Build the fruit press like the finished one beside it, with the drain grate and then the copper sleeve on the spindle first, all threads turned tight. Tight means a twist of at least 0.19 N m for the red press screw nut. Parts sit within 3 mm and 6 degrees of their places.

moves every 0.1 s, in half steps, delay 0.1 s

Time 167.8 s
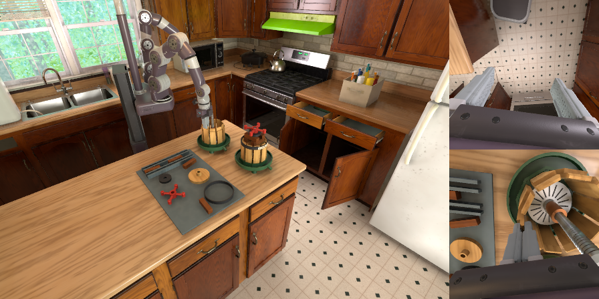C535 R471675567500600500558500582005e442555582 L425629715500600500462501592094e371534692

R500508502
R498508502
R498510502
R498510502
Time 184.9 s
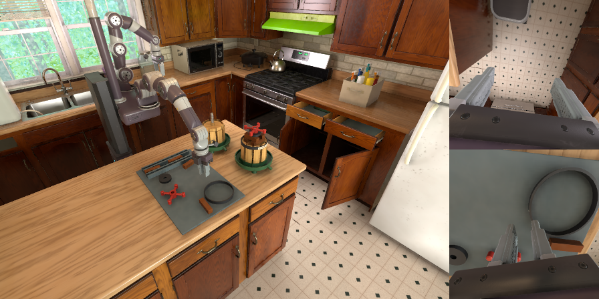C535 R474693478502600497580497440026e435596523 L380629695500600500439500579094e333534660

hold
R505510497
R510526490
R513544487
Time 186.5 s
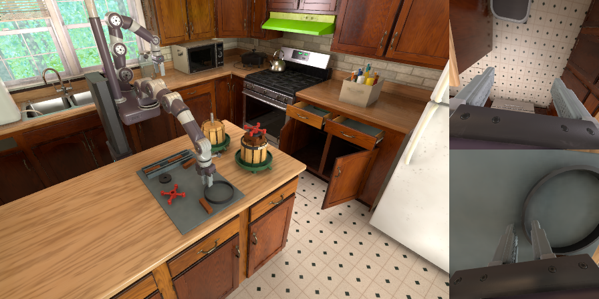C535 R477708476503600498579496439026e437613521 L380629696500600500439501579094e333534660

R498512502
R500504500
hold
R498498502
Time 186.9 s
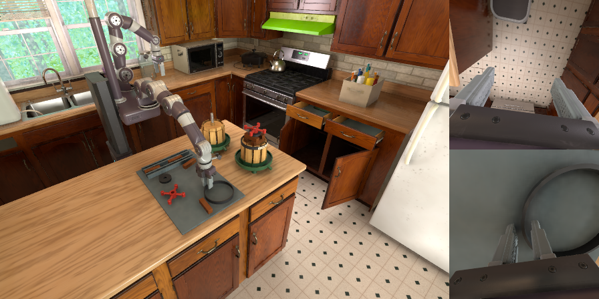C535 R477711476503600498579496439026e437616521 L380629696500600500439501579094e333534660

R498496502
R498496502500500502474
hold
hold
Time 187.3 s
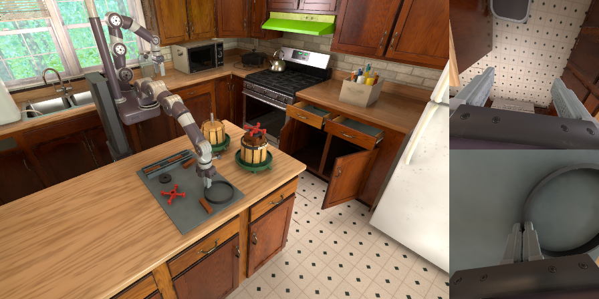C535 R477711476502600498579497439006e437616521 L380629696500600500439501579094e333534660

R500498502
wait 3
R500496502
R500486502
R500468502
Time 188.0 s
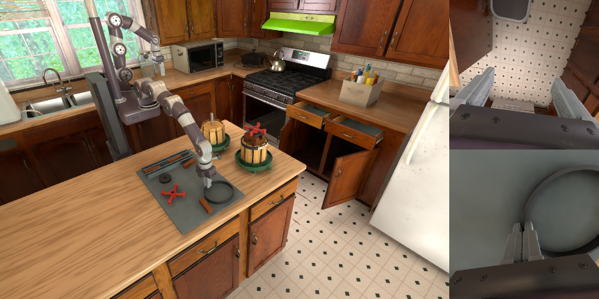C535 R477711476502600498579498439006e437616521 L380629696500600500439500579094e333534660

R497452505498498498500
R495442515498494498500
R491434531500490500500
R486426554500486502500
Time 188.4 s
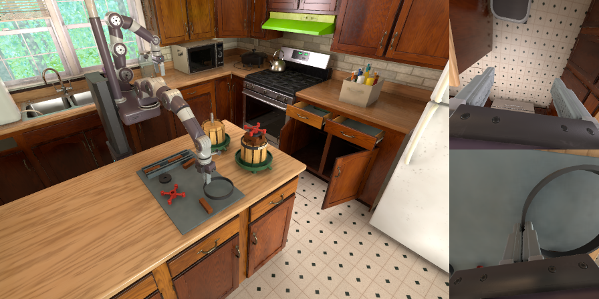C535 R477703477502600498581497441006e437607522 L380629696500600500439500579094e333534660

R484422574500482502500
R479422584500482502500
R478422589500480502500
R476424591502480502500
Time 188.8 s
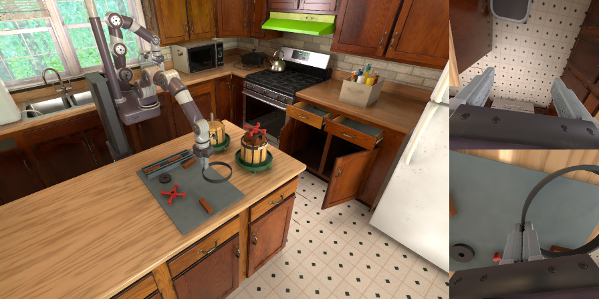C535 R474688491501600497587497451006e436585530 L380629696500600500439500579094e333534660

R478426591502480502500
R478428591502480502500
R477428593502480502500
R477430595502482500500
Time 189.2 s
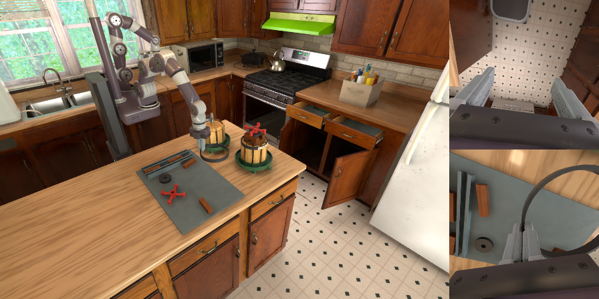C535 R469673509500600497593499464006e431566543 L380629696500600500439500579094e333534660

R478430598502482500500
R478432598502480502500
R480436598502480502500
R482440600502480502500
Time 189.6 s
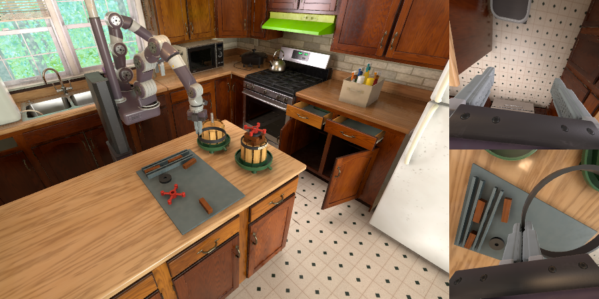C535 R465659529499600497598500478006e423553558 L380629696500600500439500579094e333534660

R484446601502480500500
R488456600502480500500
R493472599504480501500
R497490596504480501500
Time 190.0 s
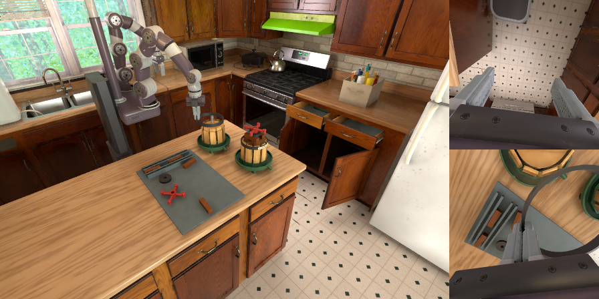C535 R461649550498600497600501493006e414545570 L380629696500600500439500579094e333534660

R501512588502480500500
R504530577502480500500
R503550562504482501500
R501572549504482501500
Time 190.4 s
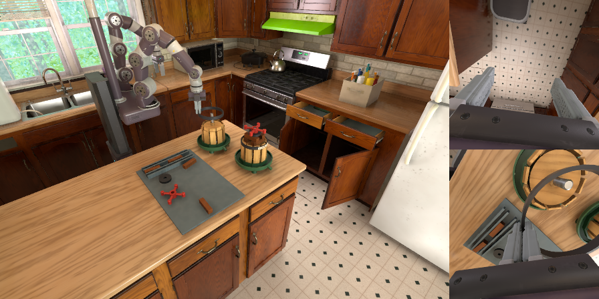C535 R461651568497600498600503508006e414544577 L380629696500600500439500579094e333534660

R500576537502484498500
R501566525502490498500
R499546514500494498500
R499526506500498498500
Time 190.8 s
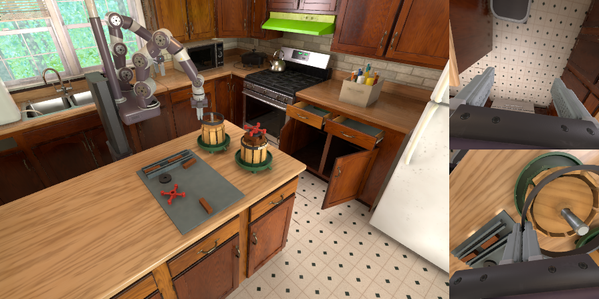C535 R462666576496600499598504518006e424551579 L380629696500600500439501579094e333534660

R500508502
hold
hold
hold
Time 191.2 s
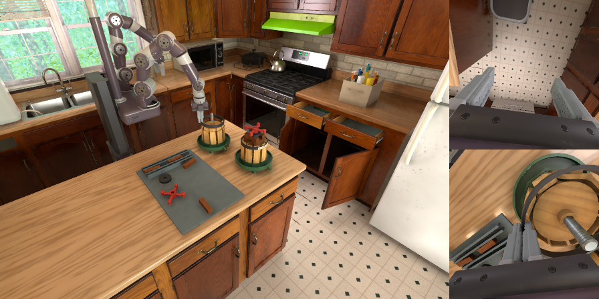C535 R462670577496600499598504519006e427553579 L380629696500600500439501579094e333534660

R498498500501500496500
R500502500
R498506500
R498508500500500498500
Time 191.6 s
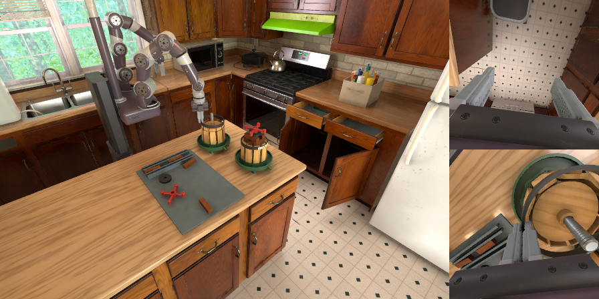C535 R462670577497600499598503519006e427553579 L380629696500600500439501579094e333534660

R500508498
R500506500
R498506500
R498508502
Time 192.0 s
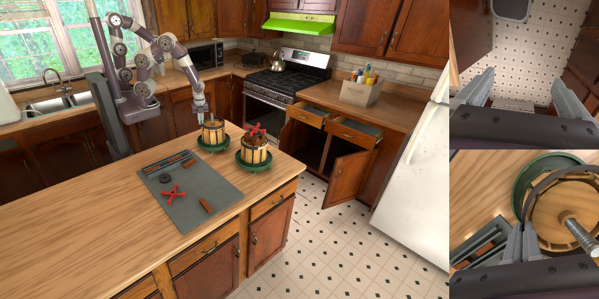C535 R462673577497600499598503519006e429555579 L380629696500600500439501579094e333534660

R498508500
R498504500
R498500500
hold
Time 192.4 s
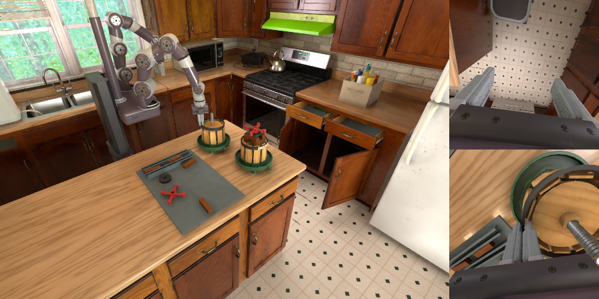C535 R462675577498600499598503519006e430556579 L380629696500600500439501579094e333534660

hold
R498498502500500498510
hold
hold
hold
